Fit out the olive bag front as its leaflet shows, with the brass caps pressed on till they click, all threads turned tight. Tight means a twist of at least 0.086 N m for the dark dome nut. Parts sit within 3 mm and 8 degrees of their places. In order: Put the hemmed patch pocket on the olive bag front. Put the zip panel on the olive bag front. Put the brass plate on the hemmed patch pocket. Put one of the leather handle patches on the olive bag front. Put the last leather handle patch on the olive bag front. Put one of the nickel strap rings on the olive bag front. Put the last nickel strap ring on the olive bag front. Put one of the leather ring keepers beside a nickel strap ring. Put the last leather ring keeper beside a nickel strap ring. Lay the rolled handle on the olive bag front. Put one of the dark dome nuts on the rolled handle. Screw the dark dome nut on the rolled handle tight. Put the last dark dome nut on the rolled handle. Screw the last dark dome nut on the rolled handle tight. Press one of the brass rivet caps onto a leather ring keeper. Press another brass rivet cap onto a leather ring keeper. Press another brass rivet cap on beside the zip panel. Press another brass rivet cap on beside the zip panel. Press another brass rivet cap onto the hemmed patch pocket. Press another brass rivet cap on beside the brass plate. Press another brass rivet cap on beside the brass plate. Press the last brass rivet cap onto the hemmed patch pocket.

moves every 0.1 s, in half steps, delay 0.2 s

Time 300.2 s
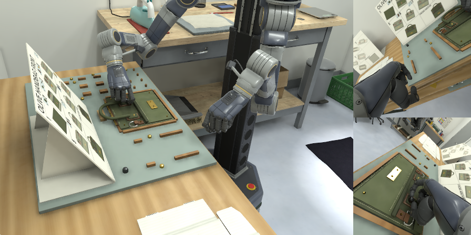C533 R458654507500600500541501409000t511538606i525561608m506545570r490541562l478541556e469632595 L538642447500600500587500549010t518471607i517435608m507457574r490460566l479461560e588646503

Rt507509495
Rt503499499i499501500
Rt502497499i499503500
Rt502497499i499505500
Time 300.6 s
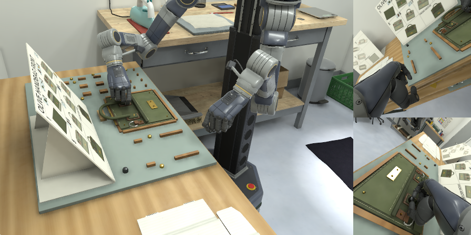C533 R458654507500600501541501409003t517536606i518562608m506545570r490541562l478541556e469632595 L538642447500600500587500549010t518471607i517435608m507457574r490460566l479461560e587646503

Rt499498500i501504500
Rt494499500i506502500
Rt488501501i510498500
Rt487503500i511495499
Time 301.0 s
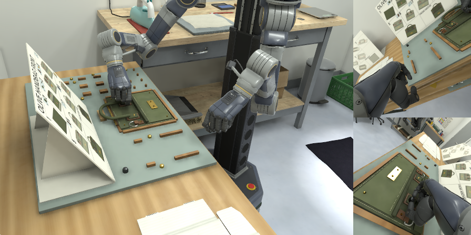C533 R458655507500600501541501409008t519533605i518566608m506545570r490541562l478541556e469633595 L538642447500600500587500549010t518471607i517435608m507457574r490460566l479461560e587646503

Rt492505500i507494499
Rt499507499i500493499
Rt506510498i495491498
Rt508510497i494490497
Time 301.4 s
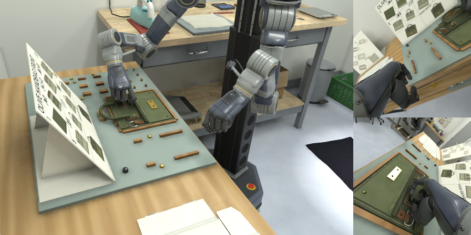C533 R458655507500600501541501409004t506535605i530563607m506545570r490541562l478541556e469633595 L538642447500600500587500549010t518471607i517435608m507457574r490460566l479461560e587646503

Rt508507497i495493497
hold
Rt508506496i495493496
Rt508507496i495493496
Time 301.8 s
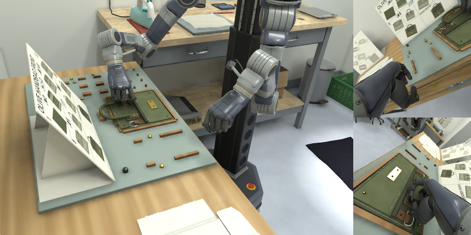C533 R458654507500600500541501409000t508540606i527559608m506545570r490541562l478541556e469633595 L538642447500600500587500549010t518471607i517435608m507457574r490460566l479461560e588646503

Rt509507495
Rt509508495i496493495
Rt509509494i497493495
hold
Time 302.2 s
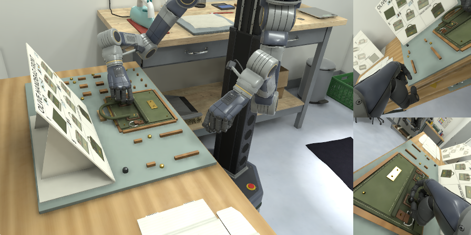C533 R458654507500600500541501409001t511537607i523561608m506545570r490541562l478541556e469632595 L538642447500600500587500549010t518471607i517435608m507457574r490460566l479461560e588646503

Rt506510495
Rt502498499i499502500
Rt502497499i499505500
Rt500496499i499506500
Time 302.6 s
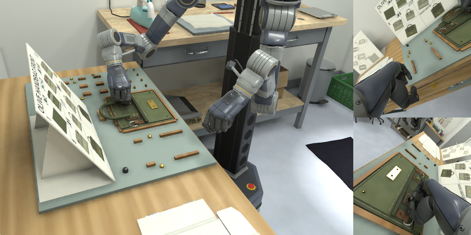C533 R457655507500600501541501409003t518536606i518562608m506545570r490541562l478541556e469632595 L538642447500600500587500549010t518471607i517435608m507457574r490460566l479461560e587646503

Rt496498500i503504500
Rt490500500i508500500
Rt488503501i512496500
Rt490505500i510494500
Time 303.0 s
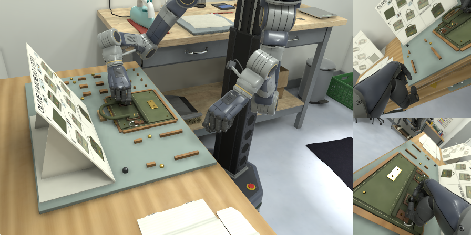C533 R458655507500600501541501409009t518532605i518567608m506545570r490541562l478541556e469633595 L538642447500600500587500549010t518471607i517435608m507457574r490460566l479461560e587646503

Rt496506500i503493499
Rt503509498i497491497
Rt507510497i494490496
Rt509508497
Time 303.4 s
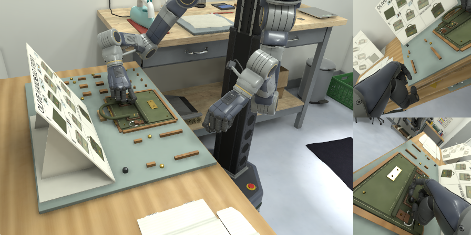C533 R458655507500600501541501409002t506536605i530562607m506545570r490541562l478541556e469633595 L538642447500600500587500549010t518471607i517435608m507457574r490460566l479461560e588646503

Ri495493497
hold
Rt508506496i495494496
Ri495493496
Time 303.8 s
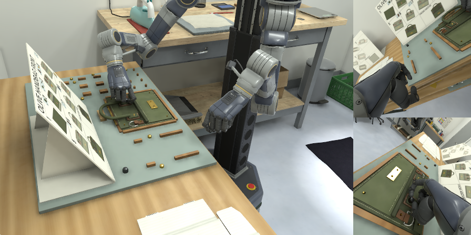C533 R458654507500600500541501409000t509539606i527559607m506545570r490541562l478541556e469633595 L538642447500600500587500549010t518471607i517435608m507457574r490460566l479461560e588646503

Rt509507495i495493496
Rt509508495i496493496
Rt509509495i497493496
hold
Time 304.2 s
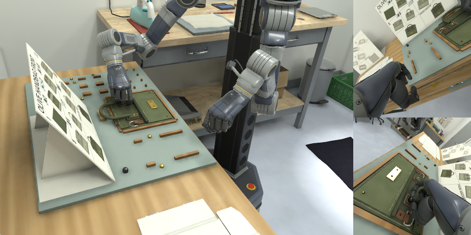C533 R458654507500600500541501409001t511537606i522561608m506545570r490541562l478541556e469632595 L538642447500600500587500549010t518471607i517435608m507457574r490460566l479461560e587646503

Rt504499499i499502500
Rt502497499i499505500
Rt502496499i499506500
Rt498498500i501504500
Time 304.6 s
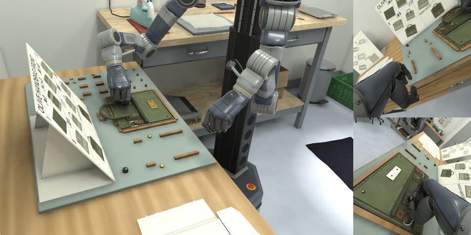C533 R457654507500600500541501409002t517536607i518561608m506545570r490541562l478541556e469632595 L538642447500600500587500549010t518471607i517435608m507457574r490460566l479461560e587646503

Rt493500500i507501500
Rt488502500i511497500
Rt488504500i511495500
Rt494505499i506494499
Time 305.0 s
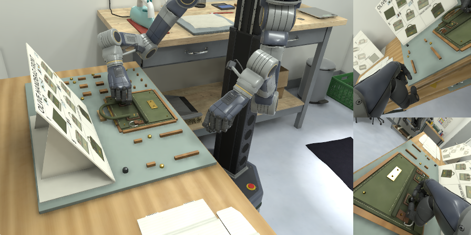C533 R458655507500600501541501409009t516532606i519567608m506545570r490541562l478541556e469633595 L538642447500600500587500549010t518471607i517435608m507457574r490460566l479461560e587646503

Rt501508498i499492498
Rt506510497i494490496
Rt508510497i494490496
Rt508508497i495493497
